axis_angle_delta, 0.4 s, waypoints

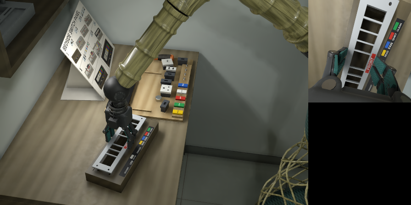R 808 -298 855, 0 0 -100, -72 70 0, 74. Base. Camera 1052 649 1868, -28 -70 -65, -93 36 0

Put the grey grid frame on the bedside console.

position: -0.2 0.3 -0.8; gripper: 6.4
base: 0.0 0.0 0.0
